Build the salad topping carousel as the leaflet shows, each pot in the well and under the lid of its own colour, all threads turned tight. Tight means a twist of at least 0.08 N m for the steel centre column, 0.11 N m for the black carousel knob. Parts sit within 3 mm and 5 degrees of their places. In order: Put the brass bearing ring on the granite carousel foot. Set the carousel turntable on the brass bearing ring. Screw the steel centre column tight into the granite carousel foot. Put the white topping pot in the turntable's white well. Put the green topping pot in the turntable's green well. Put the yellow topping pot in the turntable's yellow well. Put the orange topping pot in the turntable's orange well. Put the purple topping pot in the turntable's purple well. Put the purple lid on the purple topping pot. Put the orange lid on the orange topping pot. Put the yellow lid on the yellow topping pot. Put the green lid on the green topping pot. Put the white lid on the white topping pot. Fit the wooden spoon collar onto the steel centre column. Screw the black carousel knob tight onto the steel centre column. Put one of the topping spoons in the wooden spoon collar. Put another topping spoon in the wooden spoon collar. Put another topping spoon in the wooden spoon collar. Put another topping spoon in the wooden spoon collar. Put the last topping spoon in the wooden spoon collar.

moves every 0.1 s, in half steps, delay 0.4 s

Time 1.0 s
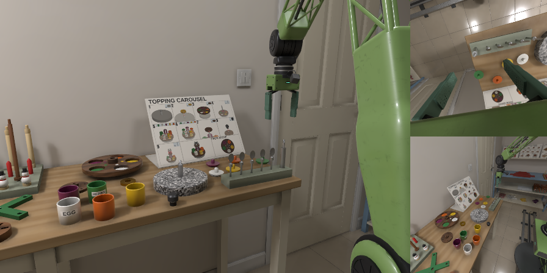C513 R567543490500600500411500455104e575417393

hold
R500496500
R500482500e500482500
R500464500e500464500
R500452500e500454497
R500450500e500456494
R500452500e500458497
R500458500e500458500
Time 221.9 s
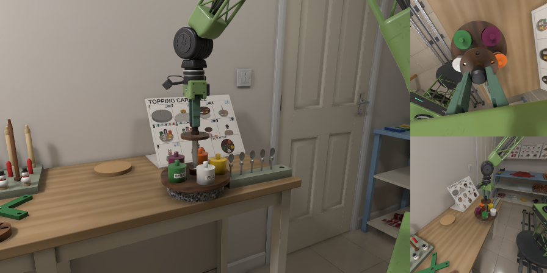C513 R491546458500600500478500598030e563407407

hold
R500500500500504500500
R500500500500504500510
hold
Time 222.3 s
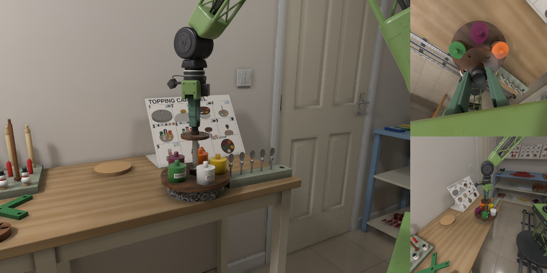C513 R491546458500600500524500597030e563407407

hold
hold
hold
hold
R500476500
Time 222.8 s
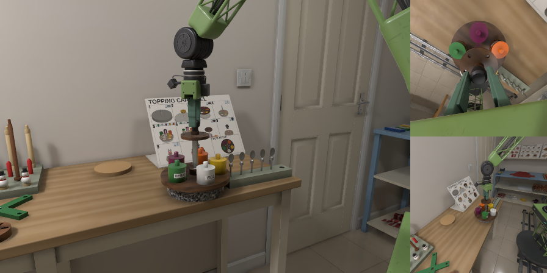C513 R491546458500600500525500597039e563407407

R501454501500496500500
R507452501500474500500
R513472504500450500486
R517486505500438500500
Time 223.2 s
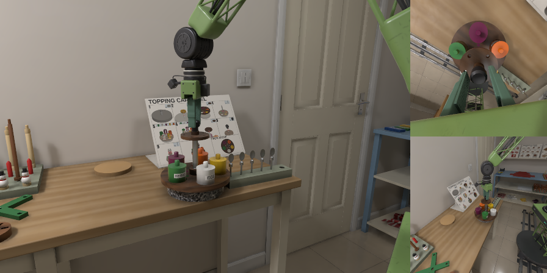C513 R491546458500600500526500597040e563407407

R520490505500436500500
R517496505500436500500
R517500505500434500500
R519498504500434500500
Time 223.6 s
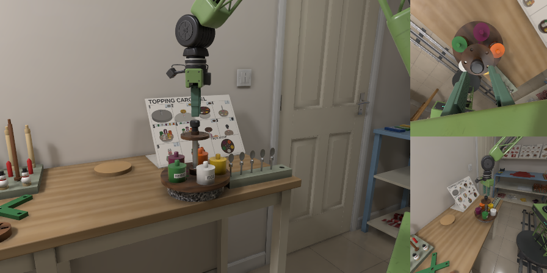C513 R493538458500600500501500600035e567405404

R517498505500434500500
R517498505500434500500
R517498505500436500500
R520498505500436500500
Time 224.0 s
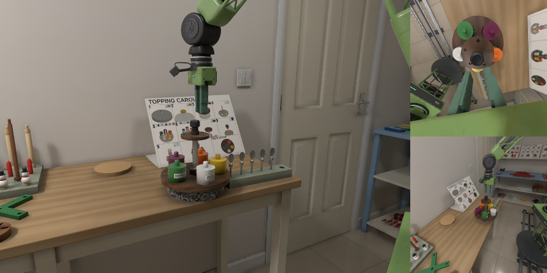C513 R497537459500600500454500589026e570403404

R519500507500434500500
R517500505500434500500
R516500504501434499500
R519502504501434499500
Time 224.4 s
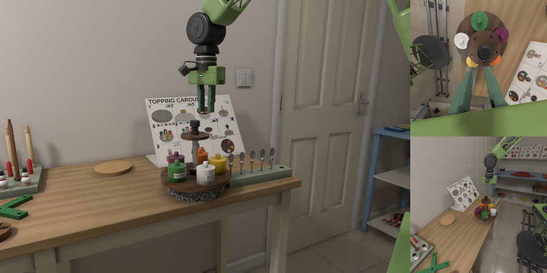C513 R501536460499600500418500557026e573403404

R517504505500434500500
R519504507500436500500
R517504505500436500500
R517506505500434500500
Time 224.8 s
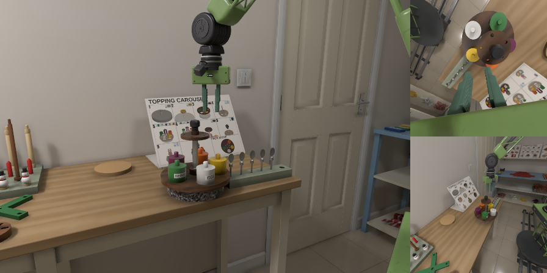C513 R505536461500600500401500511026e575402404

R517508505500434500500
R517508505500434500500
R517510505500434500500
R519514504500436500500
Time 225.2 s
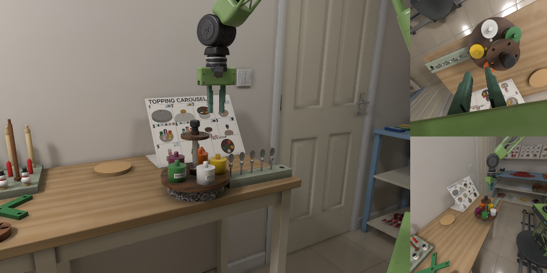C513 R508537463500600500407500464026e577401404

R519516504500436500500
R517518505500434500500
R517522505500434500500
R517528505501434499500
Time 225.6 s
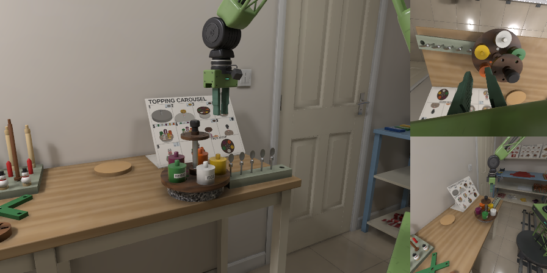C513 R512539464500600500435500424026e578401405

R519534507501434499500
R519544507500436500500
R517556505500438500500
R514570502500444500500
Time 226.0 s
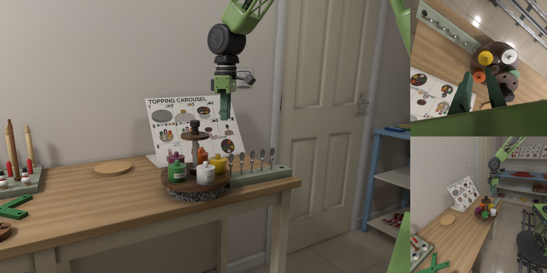C513 R516544465500600500478500402026e578402407

R511582502500456500500
R509570503500474500500
R503548500500488500500
R500524500
